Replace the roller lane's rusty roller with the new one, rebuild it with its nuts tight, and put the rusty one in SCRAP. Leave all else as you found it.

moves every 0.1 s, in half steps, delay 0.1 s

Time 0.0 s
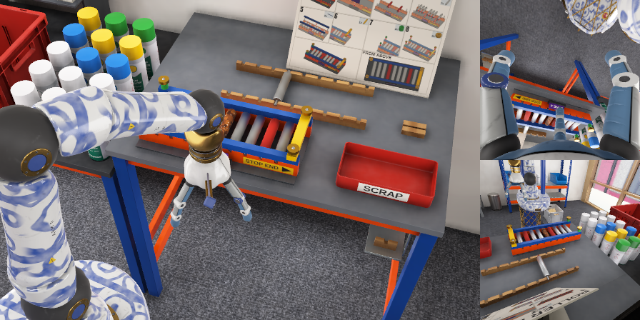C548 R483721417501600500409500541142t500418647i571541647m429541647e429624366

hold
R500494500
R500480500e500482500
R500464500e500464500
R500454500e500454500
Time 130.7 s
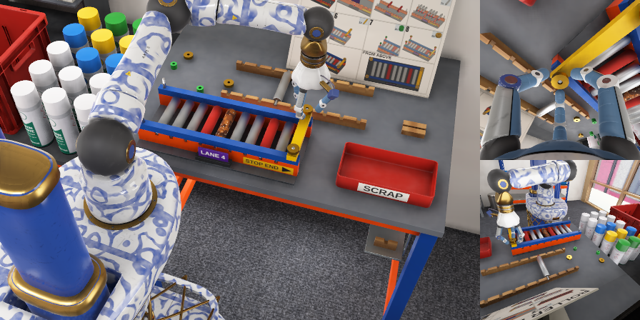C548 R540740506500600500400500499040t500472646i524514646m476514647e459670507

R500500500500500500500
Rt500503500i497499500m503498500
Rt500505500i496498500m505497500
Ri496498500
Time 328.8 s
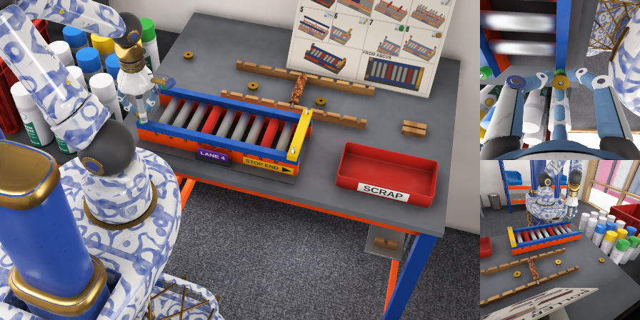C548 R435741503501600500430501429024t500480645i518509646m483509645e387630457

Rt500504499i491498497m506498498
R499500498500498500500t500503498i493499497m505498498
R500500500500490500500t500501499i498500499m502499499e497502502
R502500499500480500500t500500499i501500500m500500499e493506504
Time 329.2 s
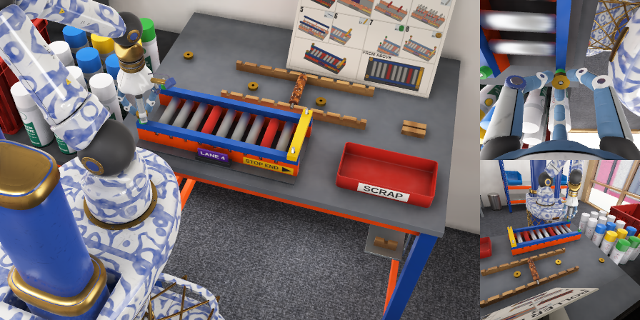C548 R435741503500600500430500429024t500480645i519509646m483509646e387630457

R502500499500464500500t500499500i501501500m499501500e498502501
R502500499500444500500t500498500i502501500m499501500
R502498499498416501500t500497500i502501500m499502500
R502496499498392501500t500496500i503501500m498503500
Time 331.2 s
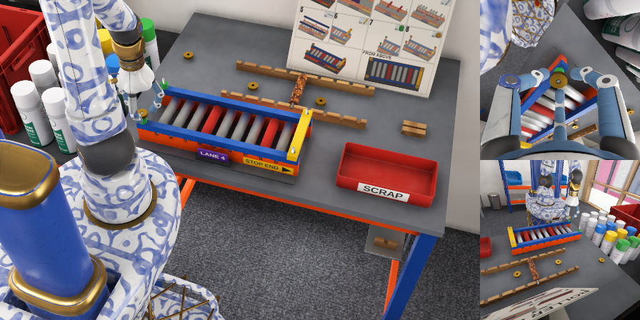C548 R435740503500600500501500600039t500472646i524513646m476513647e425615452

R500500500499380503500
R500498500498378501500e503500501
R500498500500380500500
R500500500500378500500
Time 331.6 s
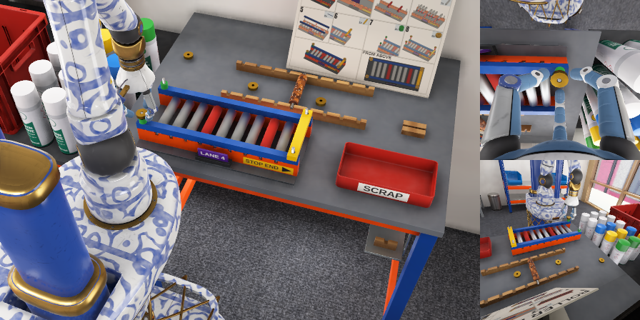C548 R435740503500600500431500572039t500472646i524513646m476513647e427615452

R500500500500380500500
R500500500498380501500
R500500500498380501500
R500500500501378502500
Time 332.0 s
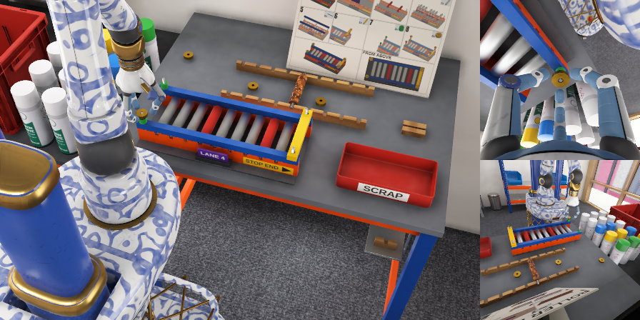C548 R435740503500600499402500480039t500472646i524513646m476513647e428615452

R500500500501378502500
R502500499500388500500
R500502500500420500500
R500502500500454500500
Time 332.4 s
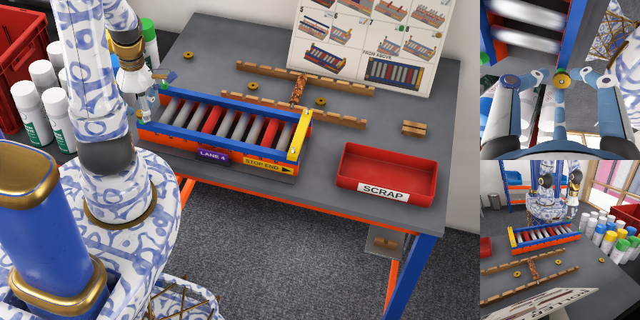C548 R435740503501600500450500414039t500472646i524513646m476513647e430615452

R500500500500470500500
R500500500500472500500
R500502500500470500500
R502502499498470501500e513500501
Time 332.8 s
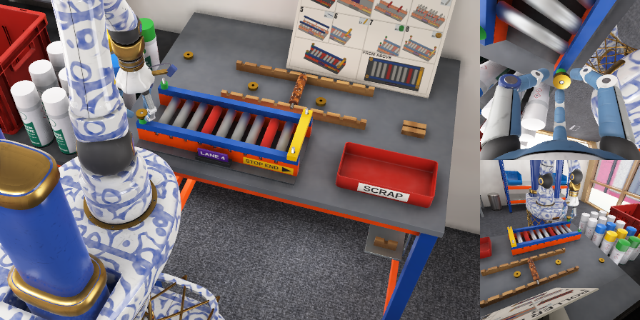C548 R434741503501600500472500404039t500472646i524513646m476513647e430615452

R502500499498472501500e531500499
R502500499501474502500e539500498
R500500500501482502500
hold
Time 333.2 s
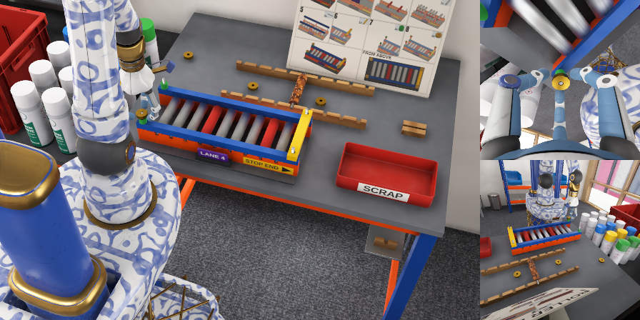C548 R435741503500600500492500400039t500472646i524513646m476513647e435615452

hold
hold
Rt500501500i499500500m502499500
Rt500504500i496498500m504498500
Rm504498500
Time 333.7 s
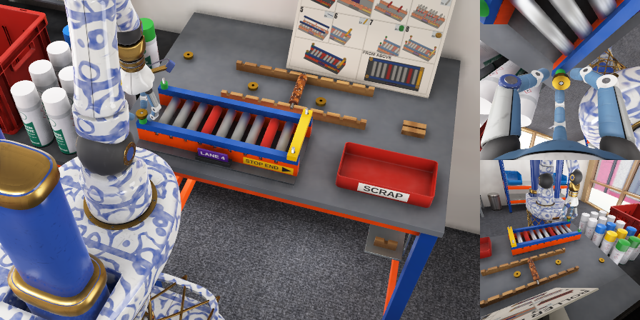C548 R435741503500600500494500400038t500473646i523513646m477513647e436615452

Rt500504500m504498500
Rt500504500i497498500m504498500
Rt500504500i497498500
Rt500499500i499500500m502499499
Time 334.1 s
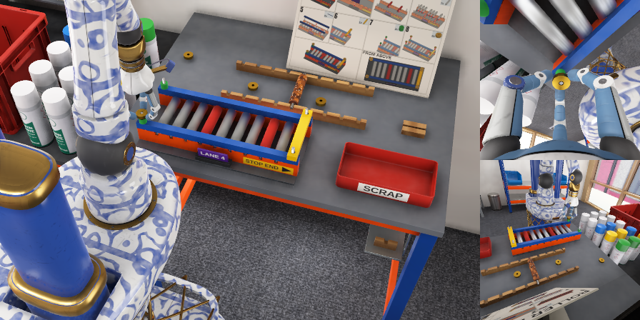C548 R435741503500600500494500400028t500478646i520511646m481511647e436615452

Rt500502499i495498498m506497497
Rt500506497i491495495m510494495
Rt500508497i489493494m512493494
R501498502502504499500t500503499i493496497m508496497
R501498502502544499500
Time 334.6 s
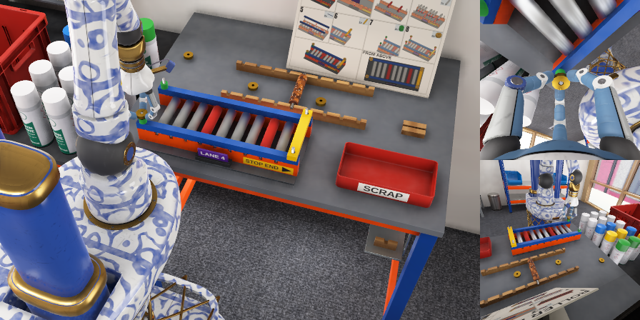C548 R435741503500600500493500400024t500481645i518510645m483509646e436615452

R501498502500590500500t500503499i492497497m509496496
R501500502500612500500t500504498i490496496m509494495
R500500500499618498500t500505497i489496495m510493494
R498498501499618498500i488496495m510492495
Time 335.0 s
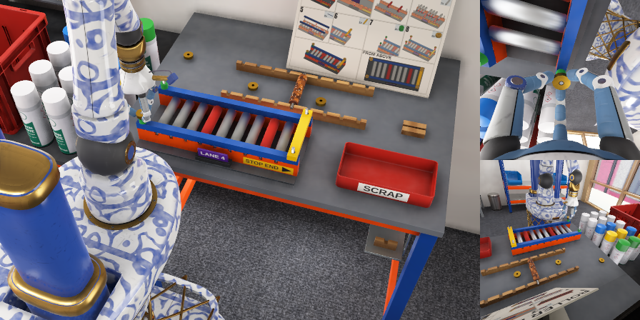C548 R435741503500600500435500424024t500481645i519509646m484510646e436615452

R498498501500620500500
R499498503502618499500t500506498i487497495
R499500503501618497500i487498495m509494495
R499500503499618498500
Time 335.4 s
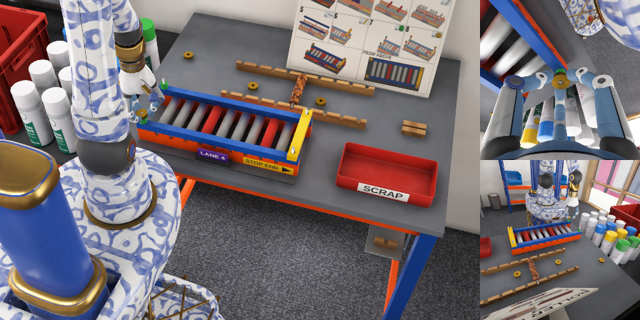C548 R435741503500600500400500501024t500480645i519509646m484509646e434615452

R499498503500618500500
R499498503502620499500
R499500503502620499500
R499500503500618500500
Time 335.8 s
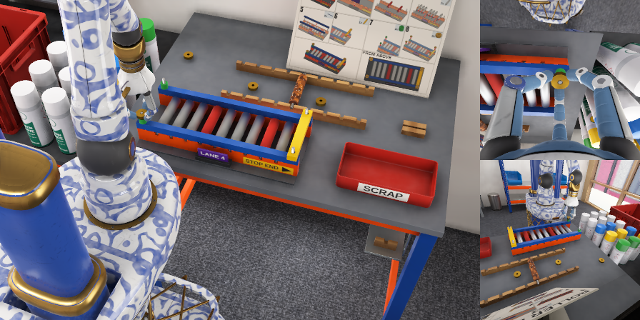C548 R435741503501600500437501578024t500479646i519508646m484508646e433615453

R499500503500618500500
R499500503502620499500t500508497i488500496
R499498503502618499500
R499500503502618499500
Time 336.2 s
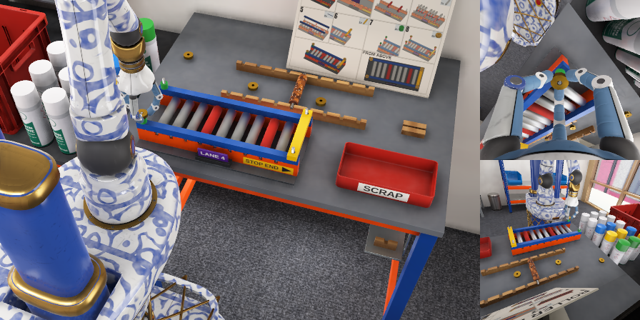C548 R435741503500600500519500598024t500479646i518509645m482508646e432615453

R499500503502618499500
R501500502500618500500i491499496m512496495
R501500502500620500500
R501500502501618497500
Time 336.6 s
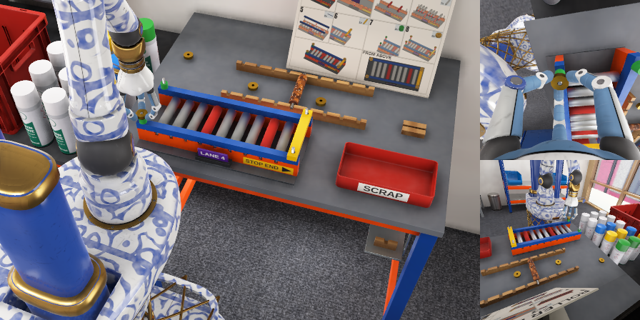C548 R435741503500600500587500549024t500480646i517510645m482508646e431615453

R501500502501618497500
R503500501502618499500
R503500501502618499500
R503500501500618500500
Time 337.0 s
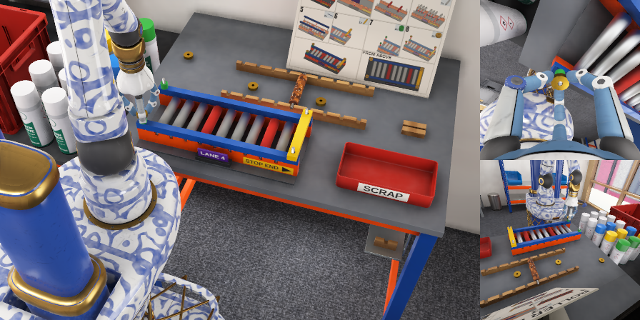C548 R435741503500600500597500475024t500480645i517510645m482509646e429615453

R503500501500618500500
R503500501499620498500i491497496
R502500499499616498500
R502500499501590497500
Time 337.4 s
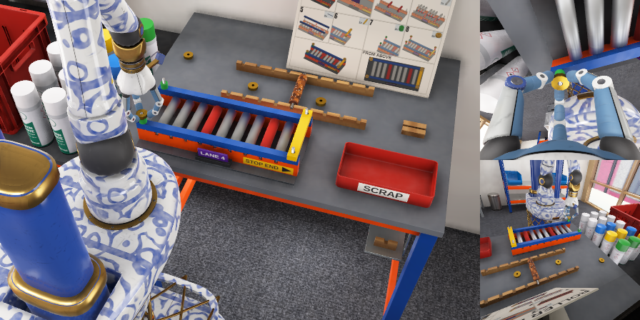C548 R435741503500600500543500410024t500480645i517510645m482509646e428615453

R502500499501564497500
R502500499500548500500
R501500497498544501500
R501500497499544498500
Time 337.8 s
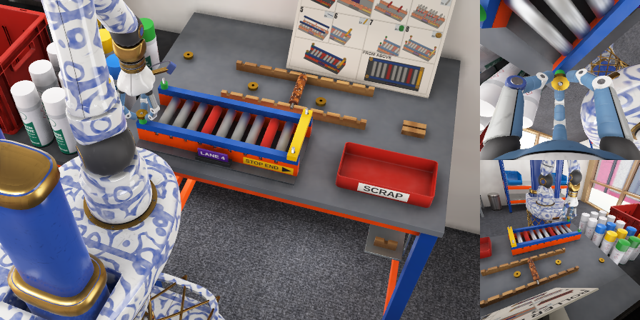C548 R435741503500600500486500401024t500481645i517510645m482509646e425615453

R501502497499560498500
R501502497499580498500e349554523
R500500500499580498500e330578528
R498498501502546499500i492499498m513495494e389562517
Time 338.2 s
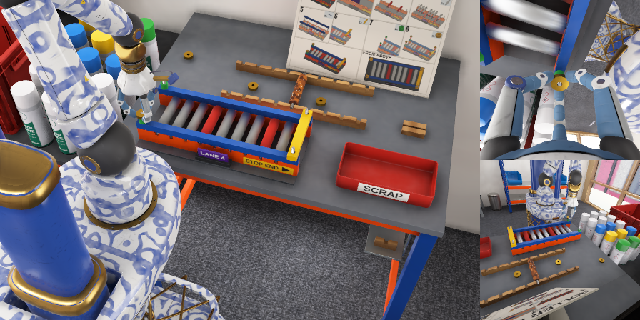C548 R435741503500600499441499419023t500480645i517509645m482509646e404621455

R501500502502514499500
R500500500500502500500i489500496m511493494
R500500500t500505497i490500496
R500500500500498500500t500503499i494500498m506495497
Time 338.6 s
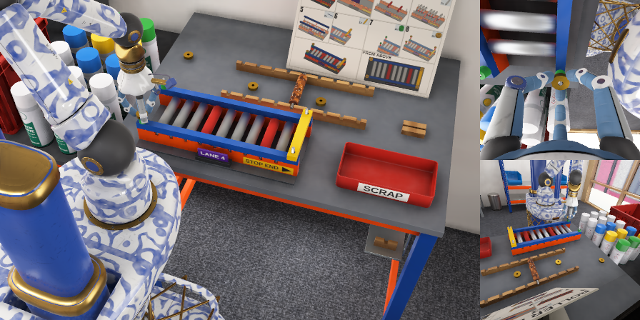C548 R435741503500600500431500428023t500481645i518509646m483510646e389629457

R500500500500490500500t500501500i499500500m502499500e497500499
R497500499500478500500t500499500i501500500m500501500e497500499
R498500501500462500500t500499500m499502500
R500498500500442500500t500499500i502501500m499502500
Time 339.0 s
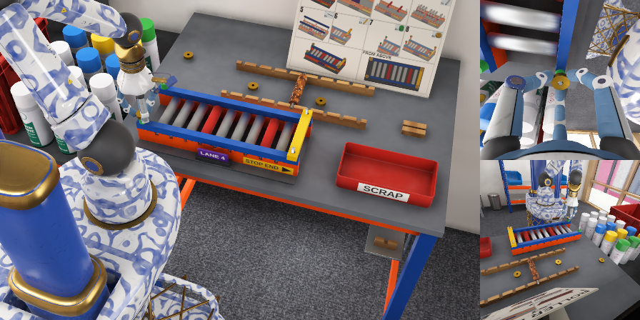C548 R435741503500600500440500420027t500479646i519510646m482511646e389629457

R502496499500414500500t500498500i502501500m498502500
R500496500501390502500t500496500i504503500m496502500
R500496500499380503500t500495500m496502500
R500498500500380500500
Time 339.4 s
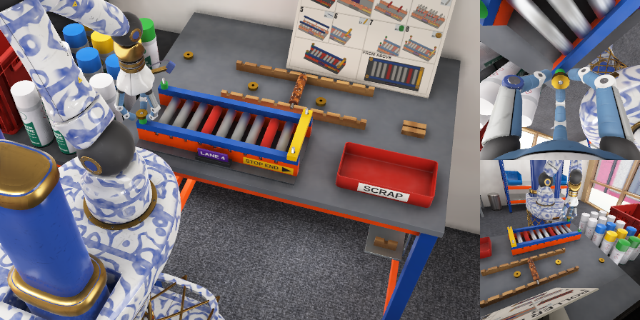C548 R435741503500600500492500400032t500477646i522511646m480513646e398623455

R500498500500378500500m498501500
R500498500500380500500t500499501i501501501
R501498502501380502500t500499501m499500500
R500500500501380502500
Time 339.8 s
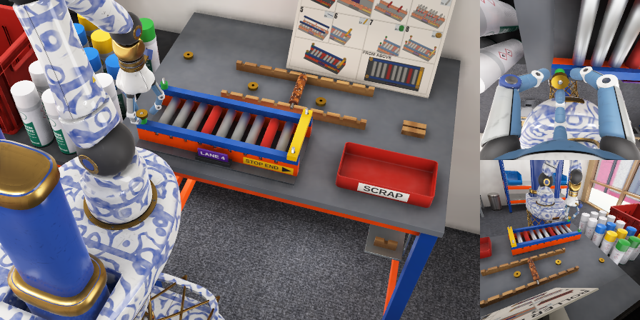C548 R435741503501600500572499431039t500473646i524513646m477514646e411618453

R500500500498380501500
R500500500498380501500
R501498502501378502500
R500498500501378502500
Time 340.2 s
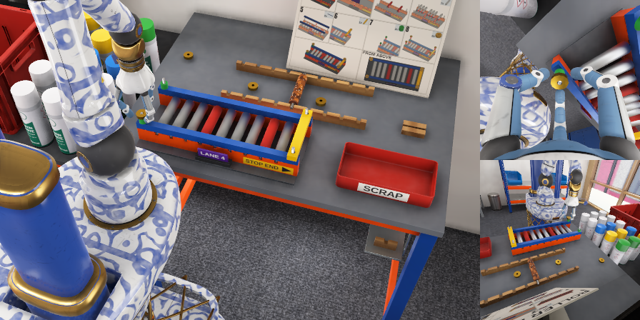C548 R435741503500600500597500524040t500472647i525514647m476514646e419616453

R500500500498380501500
R500500500498382501500
R500500500500380500500
R500500500501378502500
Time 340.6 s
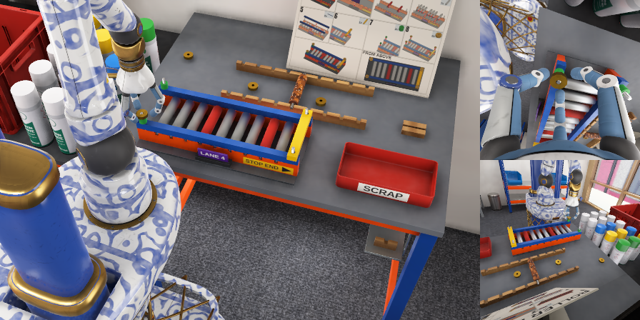C548 R435740503500600500542500591040t500472647i525514647m476514646e424615453

R498500501499380503500
R501498502498380501500
R500498500500380500500e502500499
R500500500500380500500
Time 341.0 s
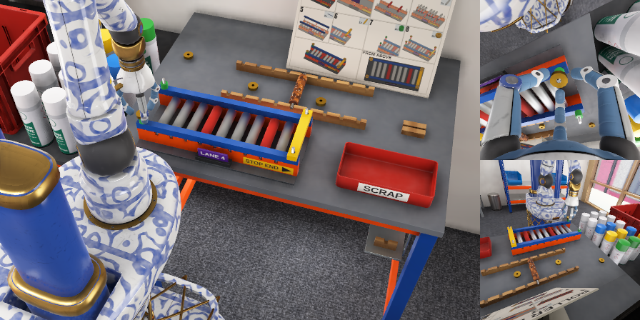C548 R435740503500600500455500589040t500472647i525514647m476514646e426615452

R500500500500380500500
R501500502498380501500
R500500500498380501500
R500500500501380502500
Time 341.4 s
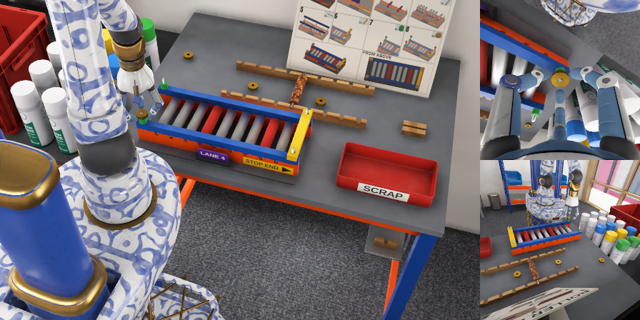C548 R435740504500600500402500521040t500472647i525514647m476514646e427615452

R501500497501380502500
R499502498500378500500
R500502500500378500500
R501502502498394501500
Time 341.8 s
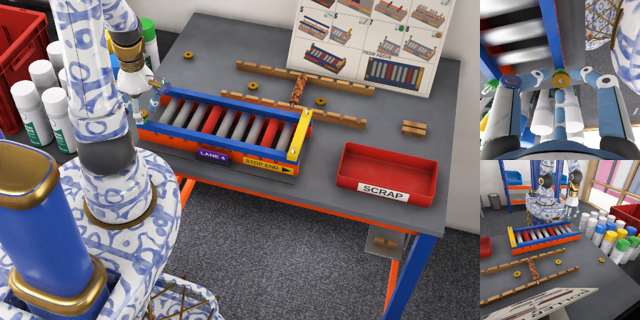C548 R434741503501600500422500437040t500472647i525514647m476514646e429615452

R500502500500438500500
R500502500500480500500
hold
hold
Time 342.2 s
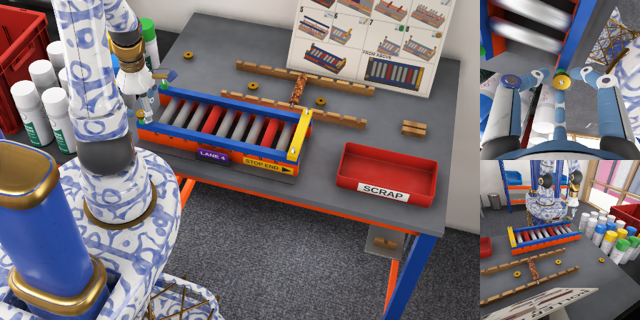C548 R435741503500600500452500412040t500472647i525514647m476514646e430615453

Rt500504500i496498500m503498500
Rt500505500i495497500m504498500
Rt500505500i495497500m504498500
Rt500505500i495497500m504498500
Rt500504500m504498500
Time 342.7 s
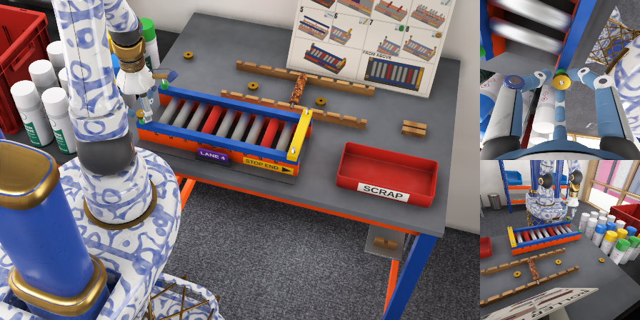C548 R435741503500600500452500413031t500477647i521512647m479512646e430615453

Rt500502499i496498498m502499499
Rt500506497i490494495m508495496
Rt500510495i485491492m513493493
R500498500500514500500m512493494
R500498500500556500500
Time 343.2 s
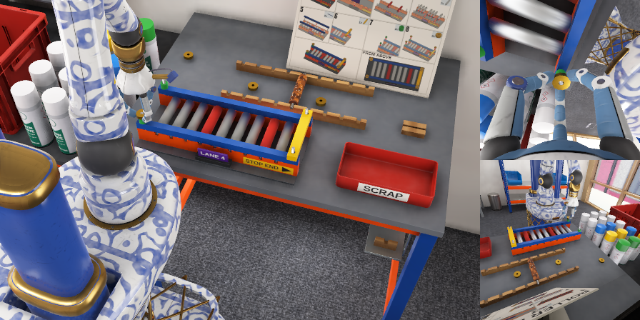C548 R435741503500600500451500413024t500481646i519510647m483510646e430615453

R500498500502596499500
R500498500502612499500t500509496i483492492m512493494e487500499
R498498501500612500500t500511495i481491490m514492493
R498498501500614500500t500513493i479490488m515491491
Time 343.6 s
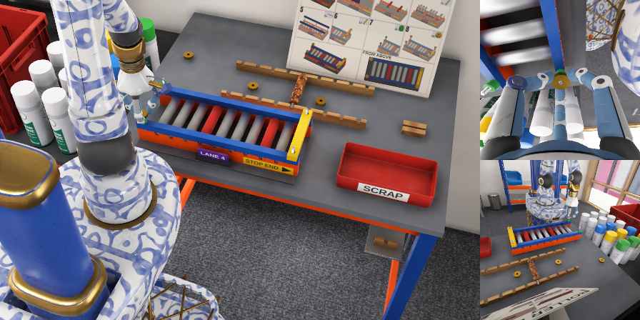C548 R435741503500600500411500454023t500481646i519509647m484509645e429615453

R498498501500614500500
R498498501500614500500
R498498501499616498500t500514493i479491489m515493492
R498498501499616498500
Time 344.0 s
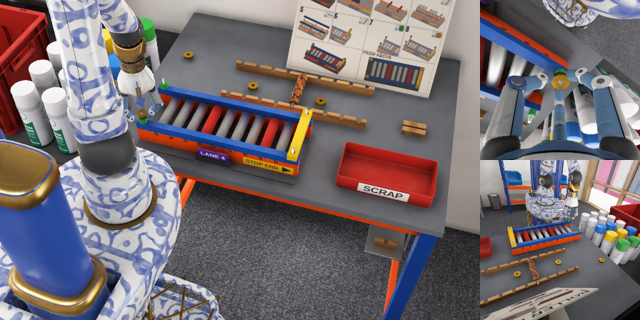C548 R435741503500600500403500526022t500481646i519509646m484508645e427615453

R498498504502616499500
R498498504502616499500
R498498504500614500500e483502500
R498498504500614500500
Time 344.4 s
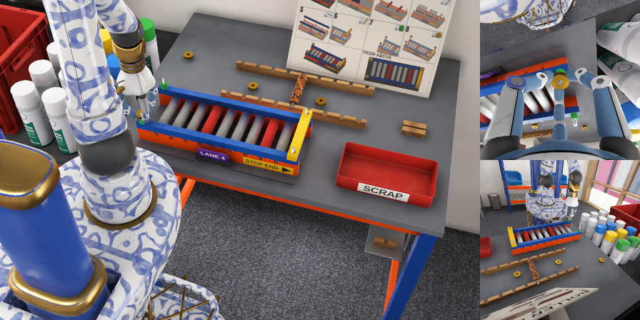C548 R435742503500600500466500594022t500480646i518508646m483507645e426615453

R498498504502614499500
R499498503502614499500t500515493i482491490m517495492
R499498503501614497500
R499498503499614498500e478504503
